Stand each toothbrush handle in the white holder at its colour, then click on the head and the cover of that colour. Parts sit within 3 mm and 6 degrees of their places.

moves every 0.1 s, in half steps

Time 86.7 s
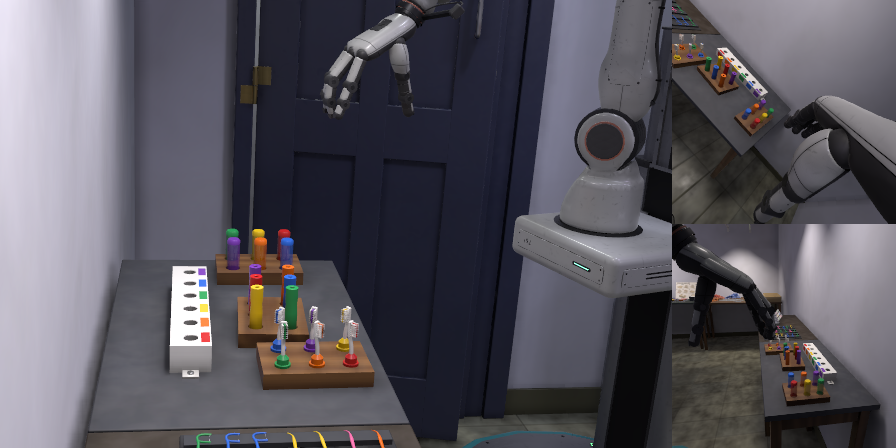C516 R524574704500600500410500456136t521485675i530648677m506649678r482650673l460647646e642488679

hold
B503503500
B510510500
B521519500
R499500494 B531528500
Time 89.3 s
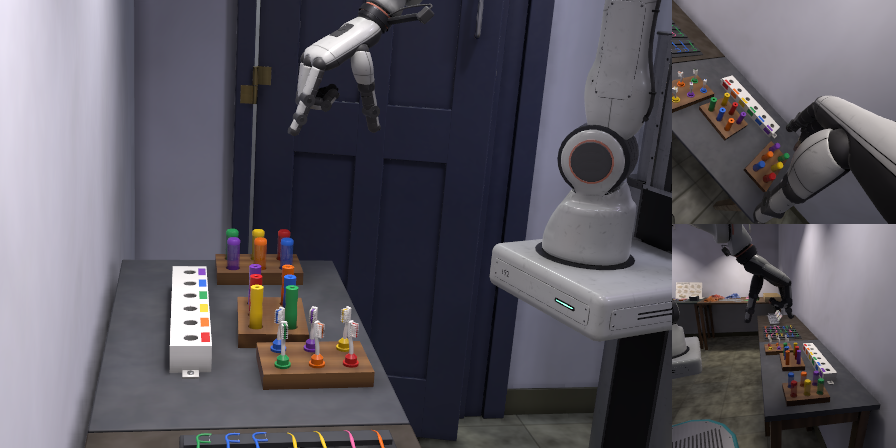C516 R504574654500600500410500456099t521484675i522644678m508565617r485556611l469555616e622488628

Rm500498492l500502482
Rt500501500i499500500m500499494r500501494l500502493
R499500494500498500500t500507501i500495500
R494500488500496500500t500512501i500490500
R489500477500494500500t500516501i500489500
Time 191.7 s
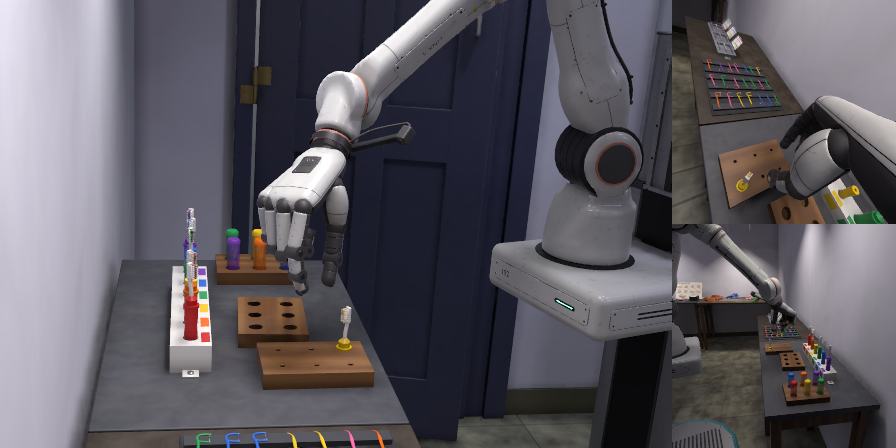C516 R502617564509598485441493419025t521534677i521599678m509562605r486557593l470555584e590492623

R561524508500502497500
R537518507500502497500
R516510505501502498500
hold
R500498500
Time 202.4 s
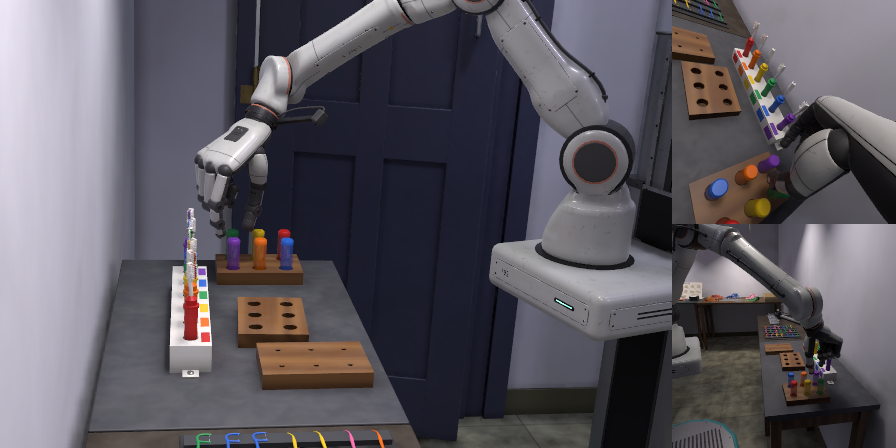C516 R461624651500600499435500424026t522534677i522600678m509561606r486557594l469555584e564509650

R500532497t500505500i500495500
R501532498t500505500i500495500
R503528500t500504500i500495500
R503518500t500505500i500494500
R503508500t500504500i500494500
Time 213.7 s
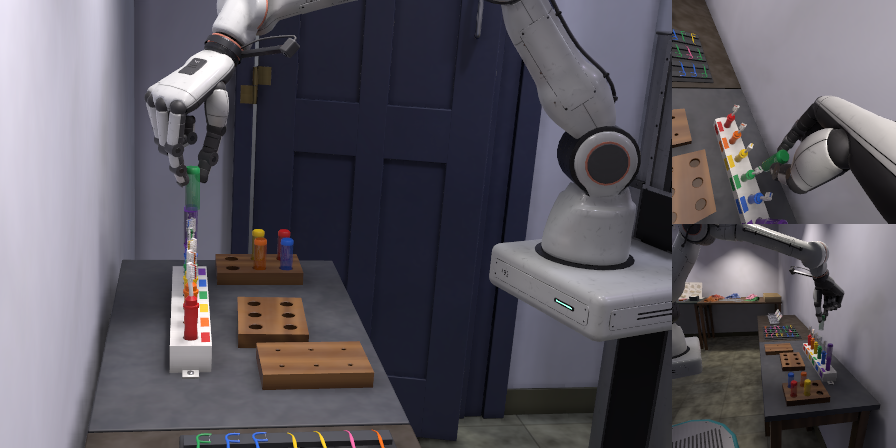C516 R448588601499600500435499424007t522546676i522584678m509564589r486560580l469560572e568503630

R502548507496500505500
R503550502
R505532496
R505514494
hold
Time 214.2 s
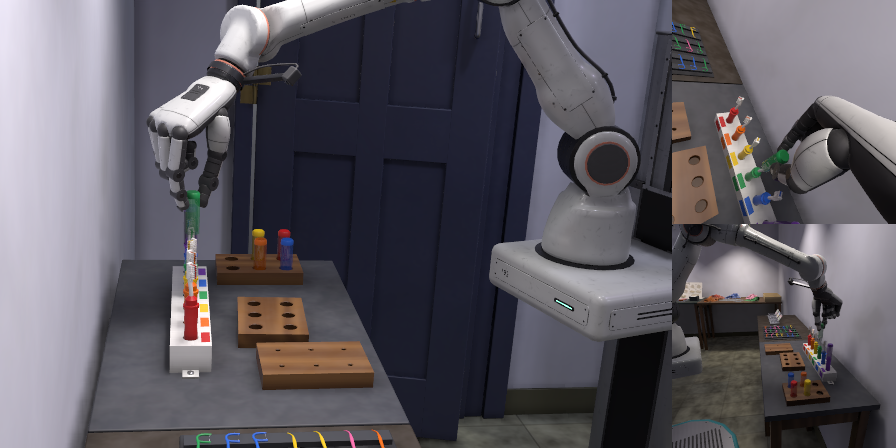C516 R448598600498600498435497424007t522546676i522584678m509564589r486560579l469560572e567504630

hold
hold
R500522503t501520494i503480493m500499501r499501500
R500548503t503536486i507464484m500499502r499500502l501499502
R500560503t506553474i511449470r500500501l501499501
R502554501t507553474i511449470m501500500
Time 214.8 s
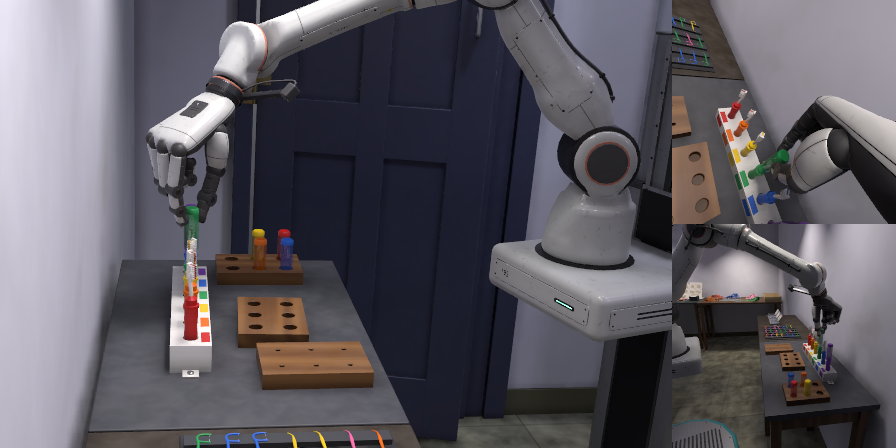C516 R448606601498600498435497424005t521547676i522583678m509563591r486560581l469559574e564506630

R503544502t507553474i511448470m500501499r500501499l500500499
R506534502t508552474
R506526502i511446469r499501499l500501499
R508532503
R506532502
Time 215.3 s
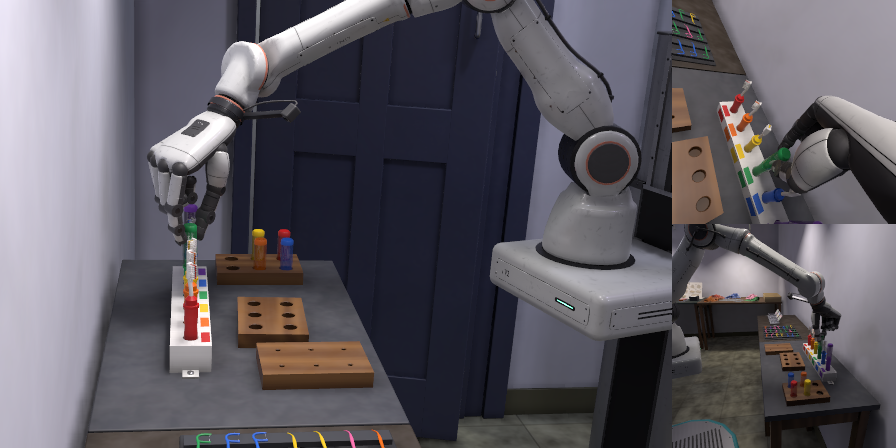C516 R448612601497600498434496425004t521550675i522587678m509564590r485561580l469559573e562507631

hold
R507530500
hold
R504526501t506537484i508455480
R503514500t502513496i503483495
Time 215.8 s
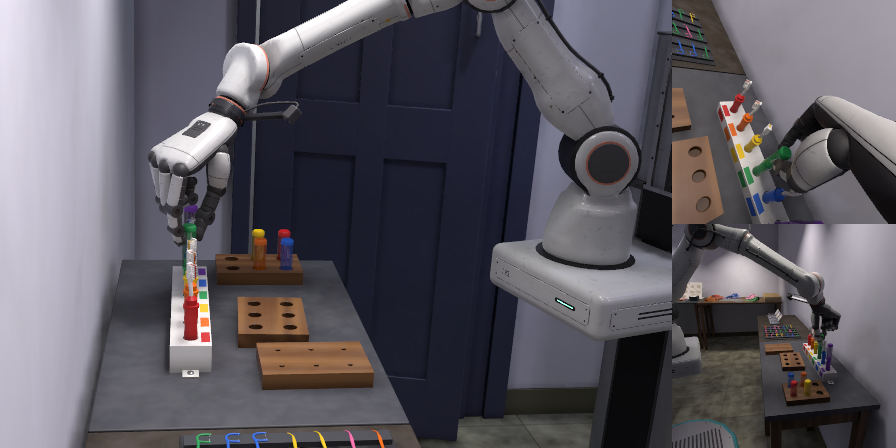C516 R448613601496600497434495425003t520552674i522589678m509564590r485561580l468560572e562507631

R501502498t500499500i500499500
R500500497t500499500i500501500
R501500498t500499500i499502500
Rt500499500i499502500
Rt500494500i499505500m500499502r500499502l500499502
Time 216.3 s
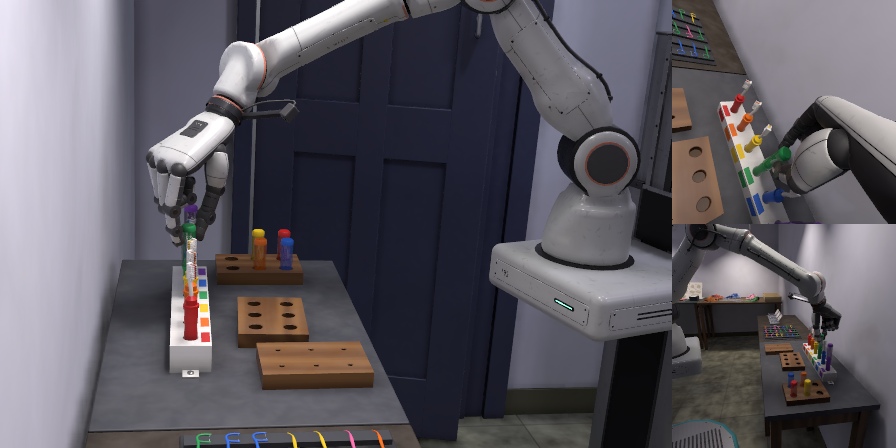C516 R448613601498600498434497425008t520549675i522591679m509564590r485561580l468560572e562507631

R503496500t501485501i500511499m500501505r500500505l500500504
R503492500t501485501m500500507r500497508l501498505
R502478501t501490501i500505499m500496508r500499504l502497508
R502464504m500497510r501496506
R510446517t500499501m500499507r501498505l501499505
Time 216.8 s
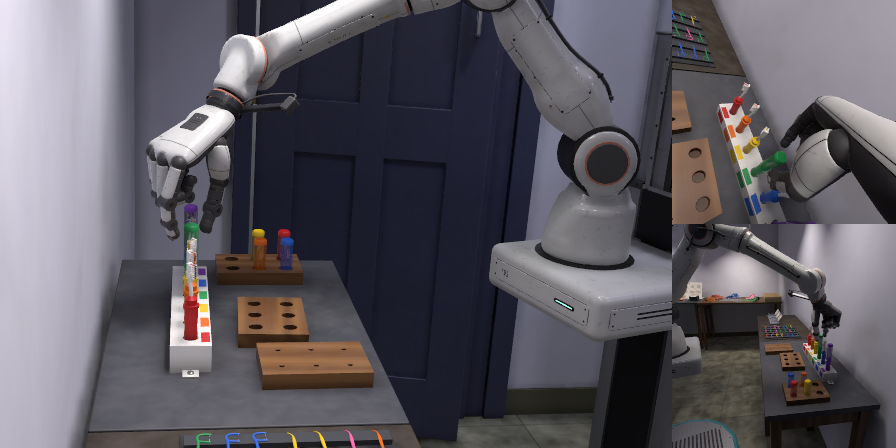C516 R448608601497600498435497424027t521533676i522601677m509561600r486558588l469556581e564506631

R520442534i500499501m500500503
R531464562m500501502r500500503l500500502
R541502582500500497500
R543528591
R544536589
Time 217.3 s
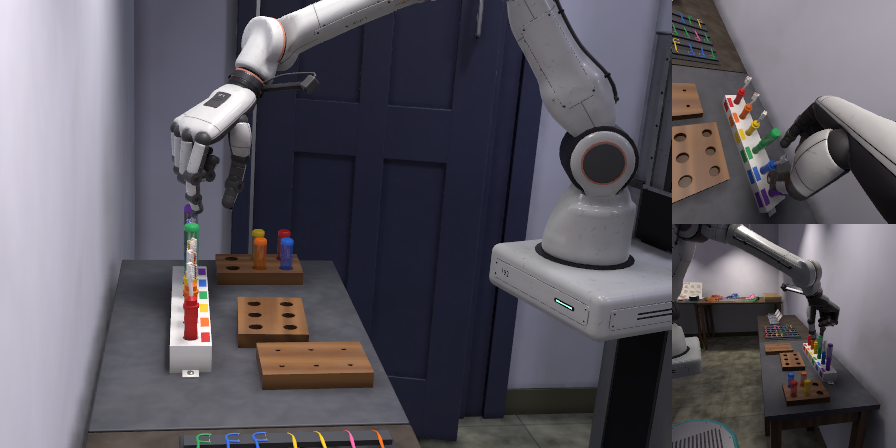C516 R456603618497600498434497425027t521533677i522601678m509562605r486556593l469556584e571501636

R545542587502500497500r500501501
R544544586
R541546587
R542546585
R539544578502500497500
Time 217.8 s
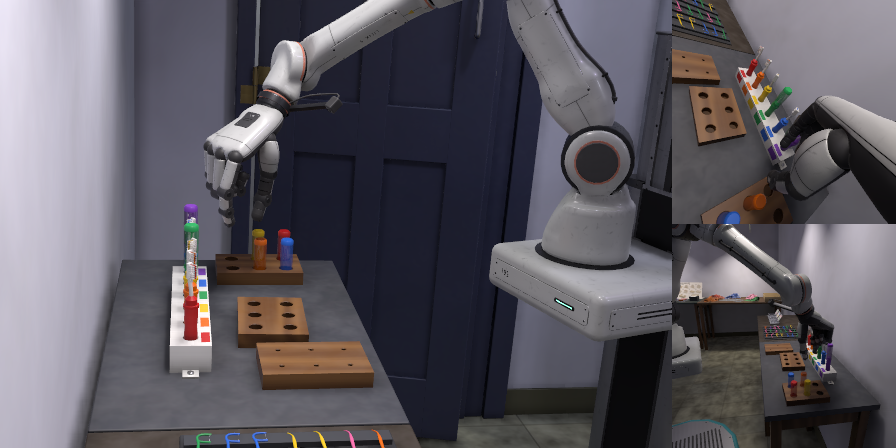C516 R467616642498600498434497425027t521533677i522601678m509562605r486557594l469556584e572501645

R533540566
R525532548
R514520528
R509510511
hold
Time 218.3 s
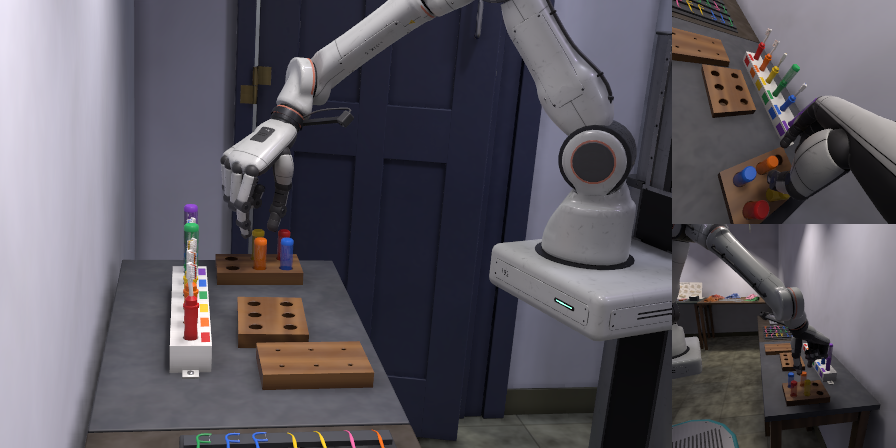C516 R472623653499600499434499425027t521533677i522601678m509562605r486557594l469556584e571503650

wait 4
R501498498
hold
R501498498
R501498498
hold
R503500500t500503500i499496500
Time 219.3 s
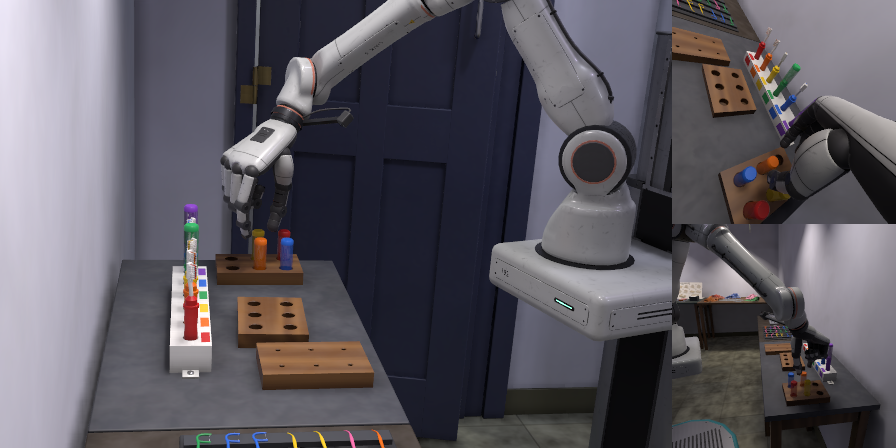C516 R472623653500600499434499425027t521533677i522601678m509562605r486557594l469556584e571503649

R503510500t500505500i499494500
R503520500t500505500i500493500
R501530498t500505500i500493500
R500532500t500504500i500493500
R503528500t500504500i500493500
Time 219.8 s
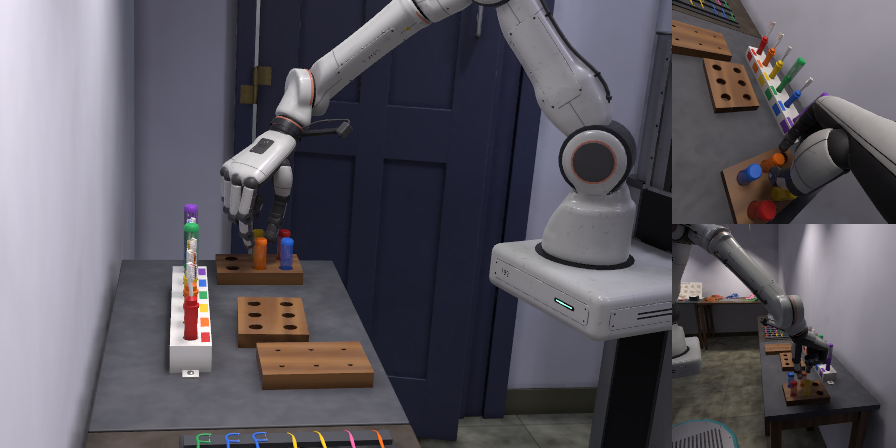C516 R473629653500600499434499425016t521540677i521591679m509562605r486557594l469556584e569505650

R503518500t500505500i501492500
R501508498t500505500i501492500
Rt500505500i501492500
Rt500503499i501495498
Rt501509497i502490496m500500497r499500497l501500498
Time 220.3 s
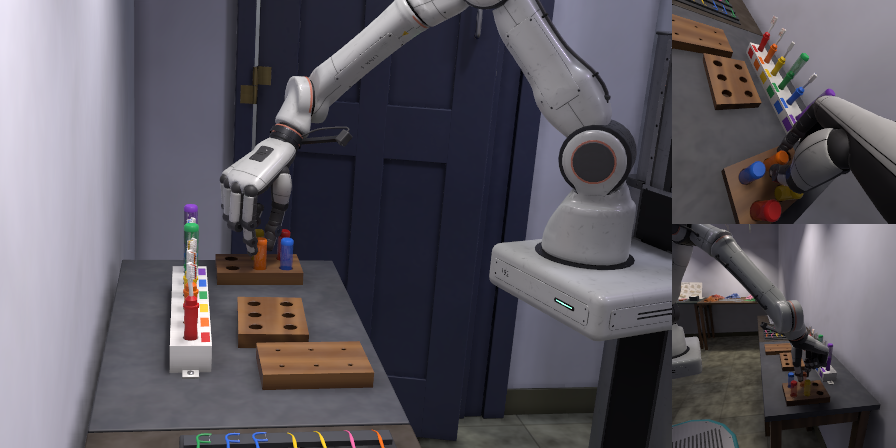C516 R472632653500600499434499425008t521543677i522583679m509562605r486557594l469556584e568506651

Rt501515495i502486494m500499495r500500496l501501496
Rt501516495i502485495r500500496
Rt501516496m500500495r500500496l501501496
R503494500m500500495r500500496l501501497
R503474500r500500496l500501497
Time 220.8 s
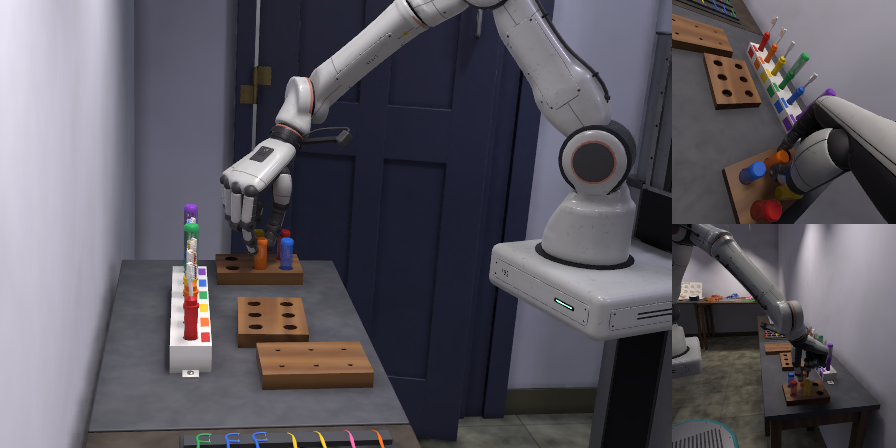C516 R473632653500600499434499425007t521544676i522583678m509562598r486557588l470557579e568506651

R500450493m500500496r500501496l500501497
R494432471m500500496r500501496l500501497
R488424445
R483428425m500500496r499501496l500501497
R481440414
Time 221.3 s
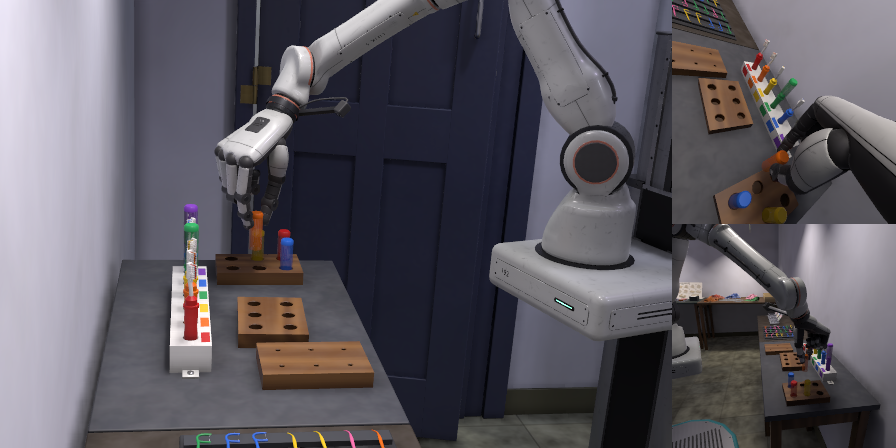C516 R470615643499600500434499425007t521544676i522583678m510562592r486558582l470559575e574500644

R479450410m500501497r499501497l500501498
R478456407m500502498r500502499
R480458406
R480460406
R478458405
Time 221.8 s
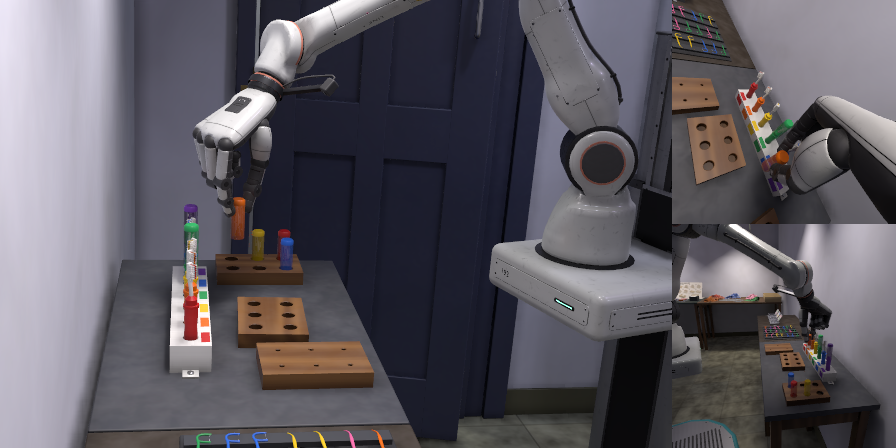C516 R464604617500600500434500425008t521544676i522583678m510564589r486560580l469560573e576498635

R478460405
R478460405
R480462406
R478462405
R480462406
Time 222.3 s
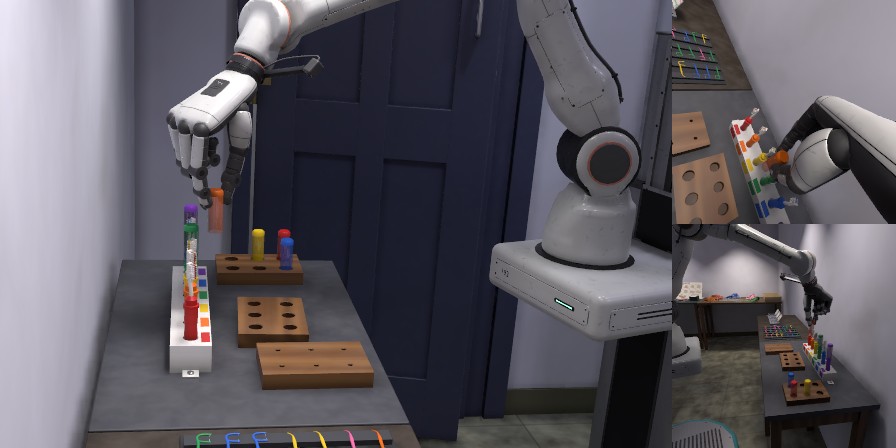C516 R457594591500600500434500425008t521544676i522583678m510564589r486560580l469560573e574499627

R480466411
R482472423
R487484443
R493490462499500502500
R499496484
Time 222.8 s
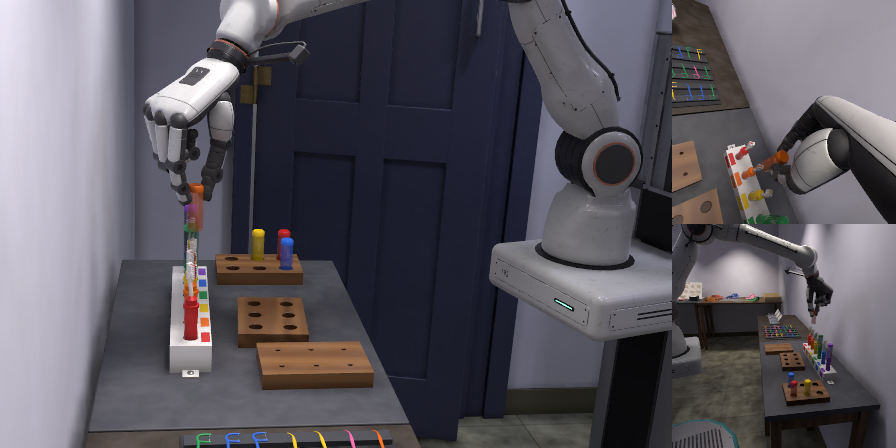C516 R453588572500600500434500425008t521544676i522583678m510564589r486560580l469560573e570502621

R500498497
hold
hold
hold
hold
R503498502
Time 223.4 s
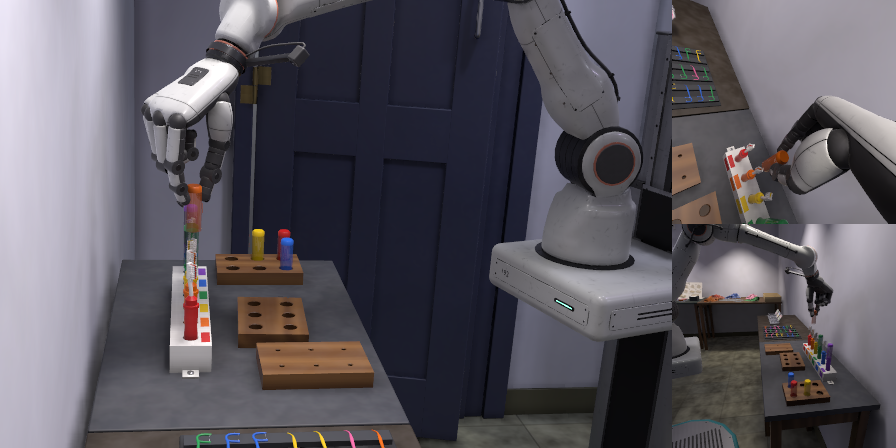C516 R453588572500600500434499425008t521544676i522583678m510564589r486560580l469560573e570502621

hold
hold
hold
R500512503
R498524503
R496530502
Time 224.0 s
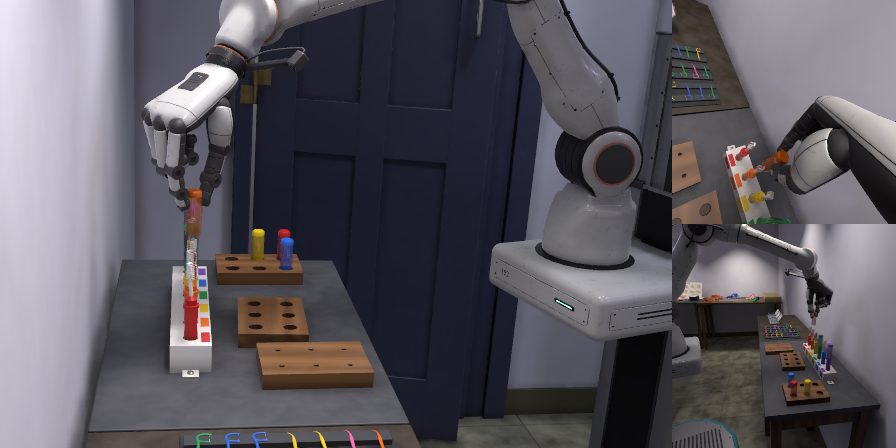C516 R453591572500600500434500425008t521544676i522583678m510564589r486560580l469560573e570502621

R497528500
R504528498
R507526498
R507514498
hold
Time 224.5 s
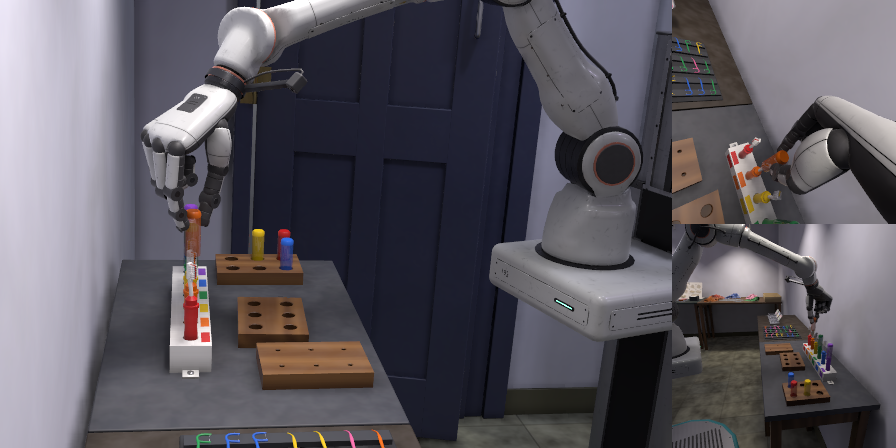C516 R453598572500600500434500425008t521544676i522583678m510564589r486560580l469560573e568503620

hold
hold
R499522502t503520494i504480493m500500501l500499500
R497548500t505537486i507464484m499499502r500500501l501499501
R499562502t508553474i511449470
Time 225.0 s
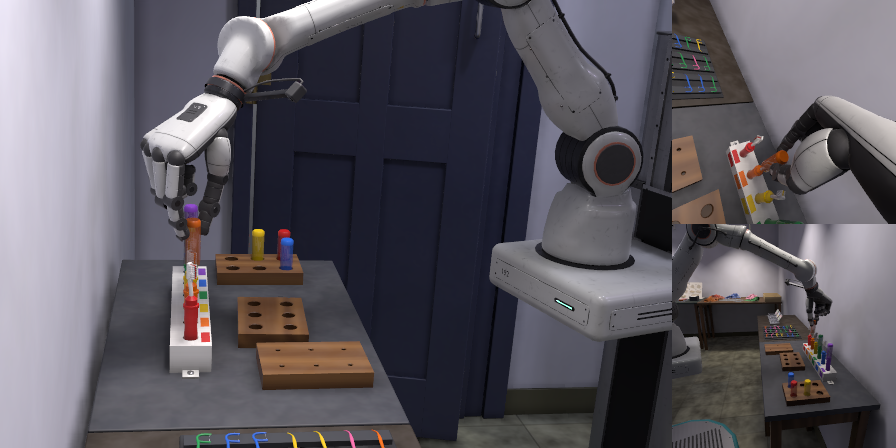C516 R452603572500600500434500425007t522545676i523583678m509564590r486560580l469559573e566505620

R502554501t507554473i510448469m499500500r499501500l501500500
R503544502i511447469m500501499r499501499
R503532502t507552474
R505528504500500500500i511445468r500501499l500500499
R509532504t507549476i512443467m500500499
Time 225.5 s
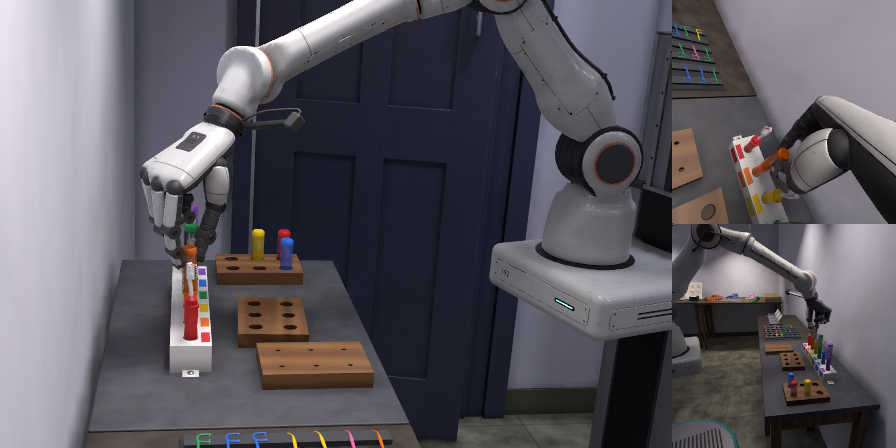C516 R452612572499600499434499425004t522549675i523586679m509564590r485561580l469559573e564507620

R508532503t506549475i511444468
R508532503
hold
hold
R502514501t505537484i508454479
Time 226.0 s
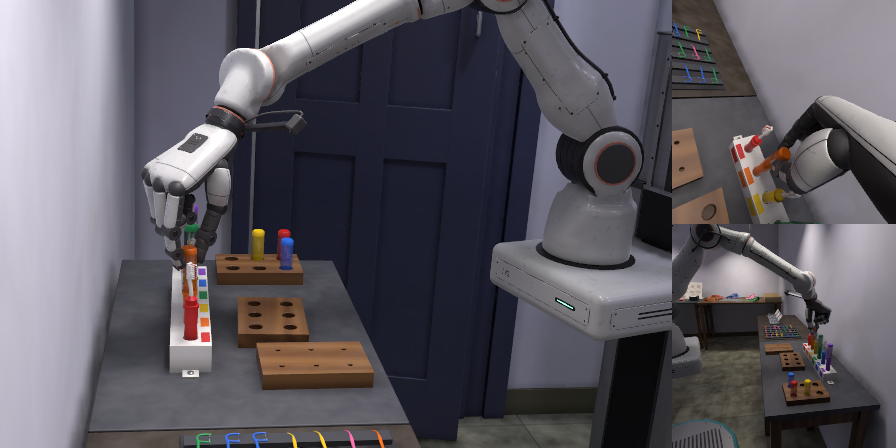C516 R452612572498600499434498425003t521551674i522587678m509564589r486561580l469559572e564507620

R500500500t501513496i502483495
R501500498t500499500i499500500
R503500500i499502500
Rt500500499i500502500
Rt500499500i500502500
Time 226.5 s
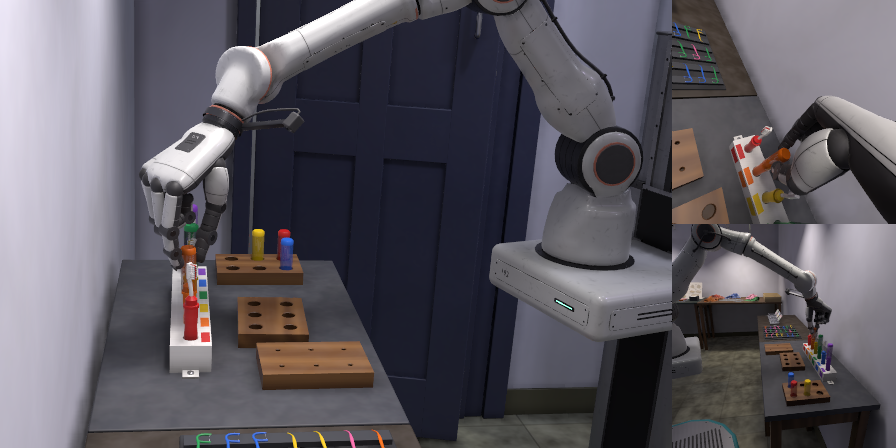C516 R452612572500600500434500425007t521548675i522589679m509564589r486561580l469559572e564507619

Rt500495500i500505499m500499503r500499502l500499502
R502492501t501486501i500511499m500500503r500500505
R502478501t501486501m500498509r500497508l501497507
R502458504t500491502m500499505r500499504l501499504
R505436516m500498511r500496506l501498507
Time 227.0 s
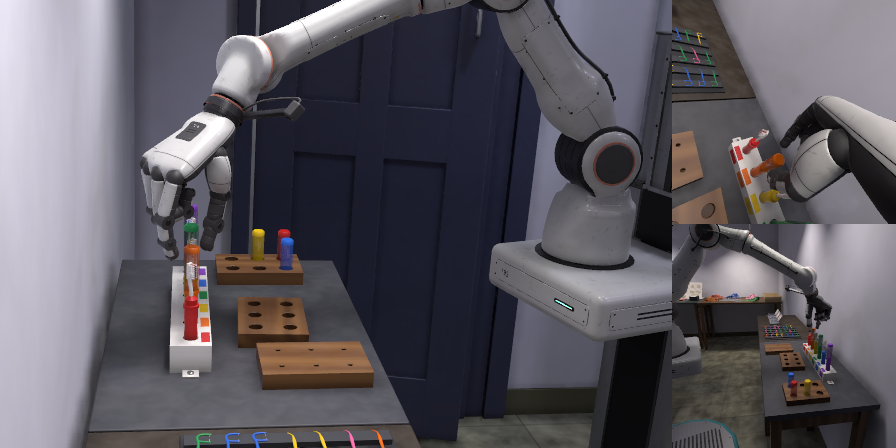C516 R452606572500600500434500425027t521533676i522601678m509562597r486559587l469557578e565506620

R508424536m500500508r500497505l501499506
R515442568i500499500m500500507
R520476594r500500503
R521506607r500501502l501500501
R521520607
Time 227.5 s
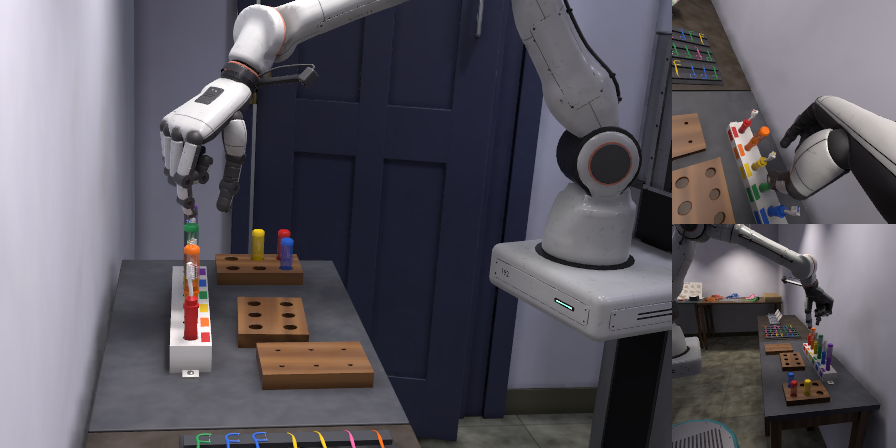C516 R456598594499600499434499425027t521533677i522600678m509562605r486557593l470555584e572500627

R522528605
R523532604
R522534605
R522532603
R523532604
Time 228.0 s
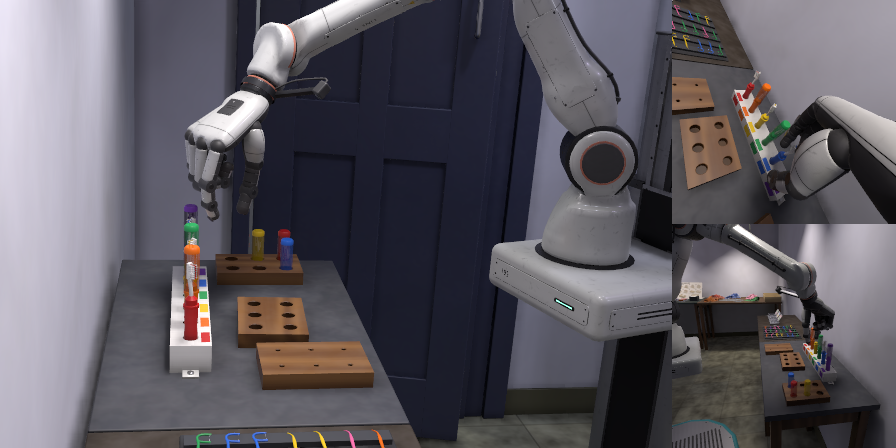C516 R462607622499600499434499425027t521533677i522600678m509562605r486557593l470555584e573500636

R523532604
R522534603
R520532601
R520532601
R523534601
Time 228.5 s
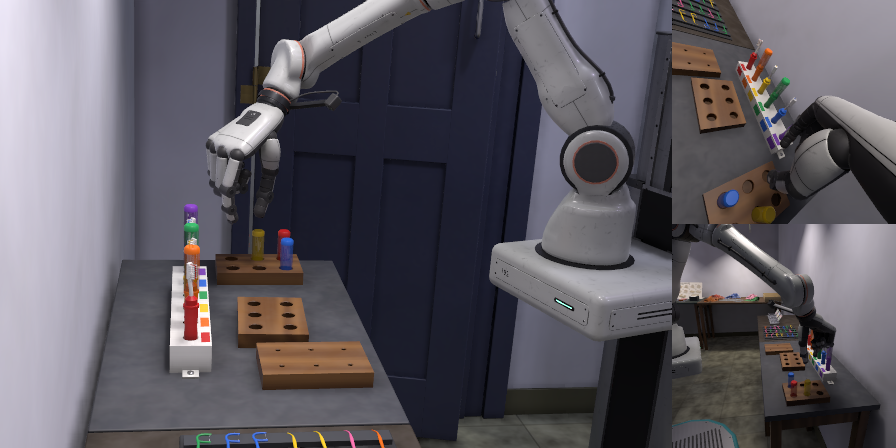C516 R467616650500600499434499425027t521533677i522600678m509562605r486557593l470555584e571503646

R522534595
R519532583
R512526558
R508518536
R505508514
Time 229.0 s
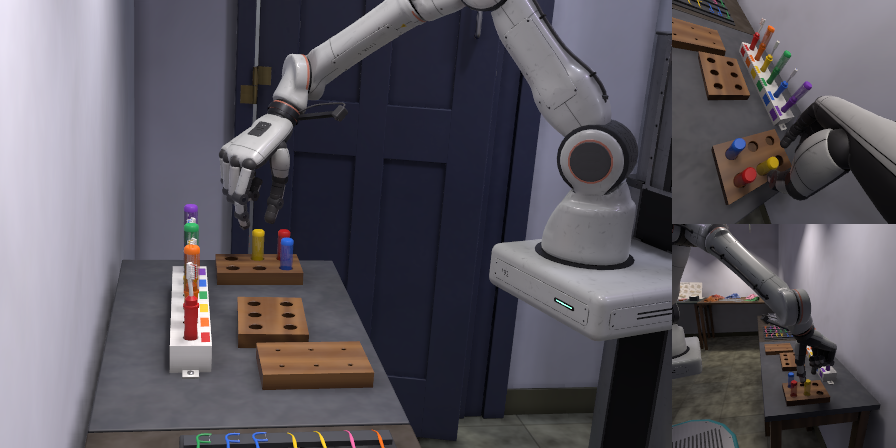C516 R470623667500600499434499424027t521533677i522600678m509562605r486557593l470555584e568507655

R503500502
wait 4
R501498498
hold
hold
R502498497
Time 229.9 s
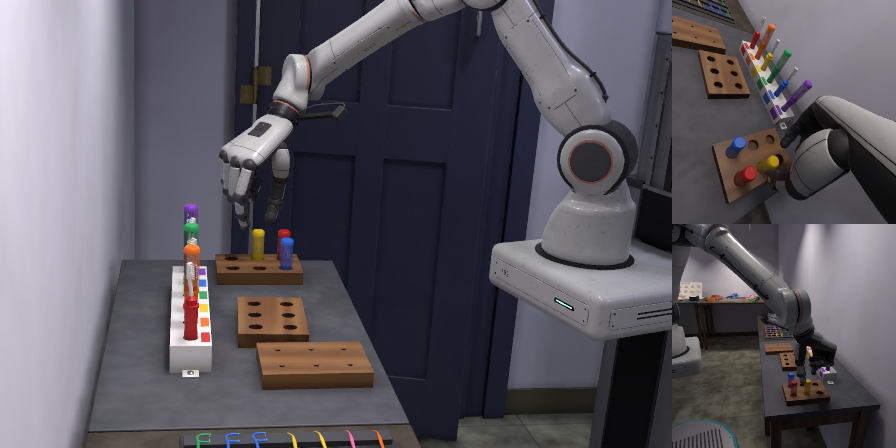C516 R470623667500600500434500425027t521533677i522600678m509562605r486557593l470555584e568507655

hold
hold
R503508500t500506500i499496500
R503520500
R503532500i500496500
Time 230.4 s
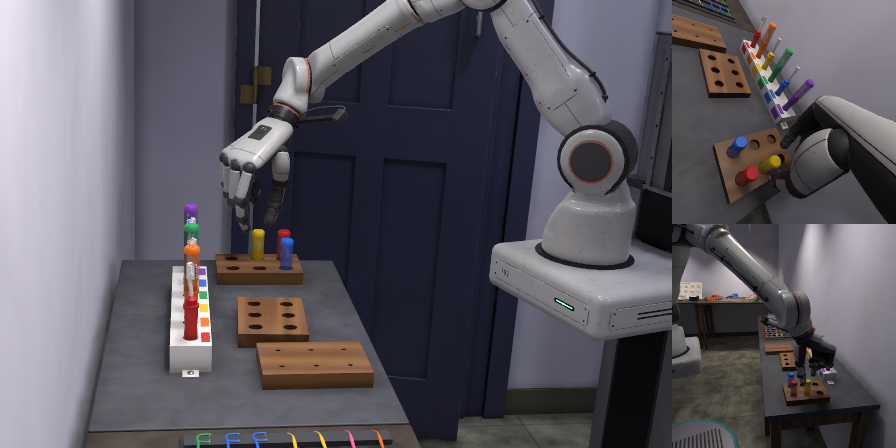C516 R470626667500600500434500424021t521537677i521598678m509562605r486557593l470555584e568508656

R503534500t500505500i500495500
R503528500t500505500
R501518498t500505500i500495500
Rt500504500i500495500
R503502500t500505500i500495500
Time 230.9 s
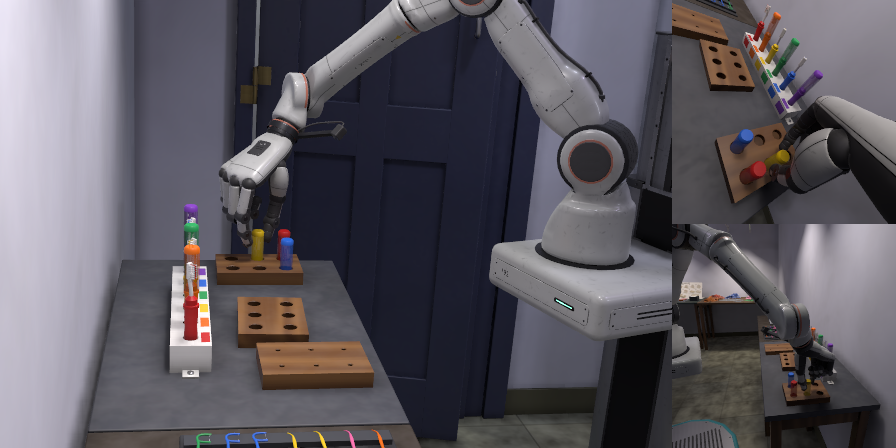C516 R470632666500600500434500425011t522544677i522591678m509562605r486557593l470555584e565510657

Rt500505500i500495500
Rt500505500i501495500
Rt500502499i500497499
Rt500508497i501492497m500500498r500501498l500500498
Rt501513496i502487496m500499495r500500496l501500496
